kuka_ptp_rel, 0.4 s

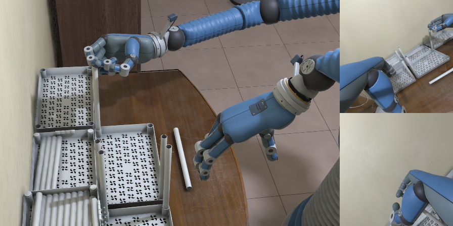R joints 53 38 127 74 -27 -3 -6, 958 -201 978, 42 91 -1, 90 -42 6, 10, tips 30 49 176, 32 101 178, 11 70 119, -18 65 106. L joints 152 25 25 119 -93 -33 82, 645 220 993, 0 0 -100, -100 0 0, 154, tips 27 17 196, 37 -167 198, 7 -168 200, -22 -169 194. Torso joints 165. Camera 988 1123 1978, -13 -73 -67, -99 15 4

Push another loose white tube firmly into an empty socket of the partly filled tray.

R: PTP_REL {A1 0.09, A2 -0.43, A3 0.07, A4 -0.52, A5 -0.09, A6 -0.14, A7 -0.14}
R: GRIP(12.6)
